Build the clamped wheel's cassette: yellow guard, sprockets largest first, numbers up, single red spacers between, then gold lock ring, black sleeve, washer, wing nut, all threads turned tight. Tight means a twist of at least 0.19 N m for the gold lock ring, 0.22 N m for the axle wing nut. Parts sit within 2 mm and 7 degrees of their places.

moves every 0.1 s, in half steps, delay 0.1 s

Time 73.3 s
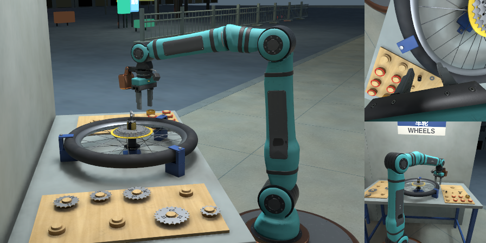C517 R461619699500600499442499419058

R526570662
R525578654
R524580644
R519568616
R515550584
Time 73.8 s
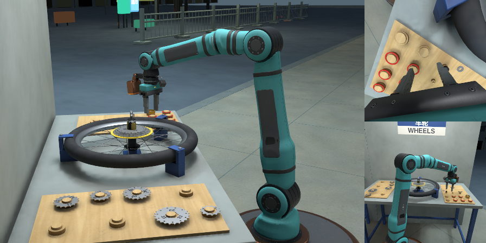C517 R466633730500600499442499418058

R509528547
R506512523
hold
hold
R502498499
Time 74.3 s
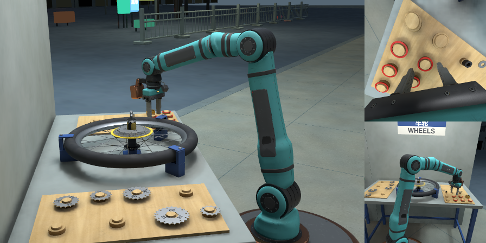C517 R467639741500600500443500418058

hold
R501500497
R501506497
R501516497
R501526497
R502532499
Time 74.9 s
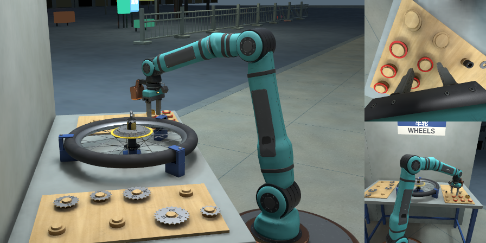C517 R467641741500600500443500418058

R504528499
R504520499
R502510499
hold
hold
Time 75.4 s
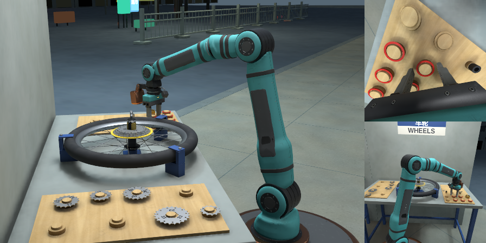C517 R467646741500600500443500418058

R501498497500500500476
hold
hold
hold
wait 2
R503476497
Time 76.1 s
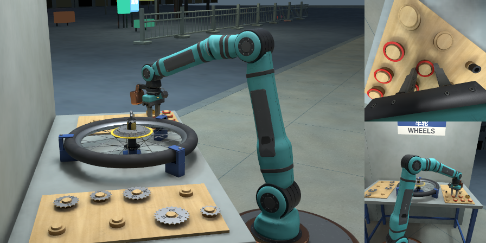C517 R467646741500600500443500418043

R503452489
R497424459
R492410423
R486406387
R484410360
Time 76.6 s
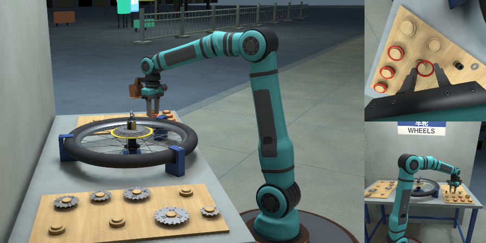C517 R466636734500600500443500418043

R482414348
R481418340
R481424338
R479430334
R479434332
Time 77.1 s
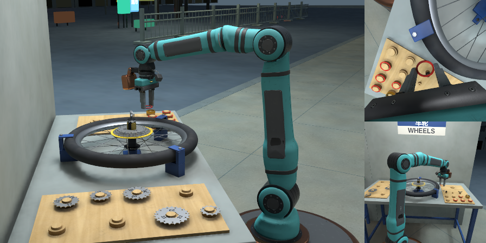C517 R462619704500600501443501418043

R478438330
R480440330
R480442330
R480442330
R478446330
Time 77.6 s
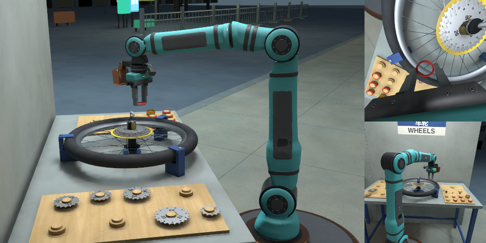C517 R457608671500600501443501418043

R481462338
R481482353
R487500384
R490510417
R495510453
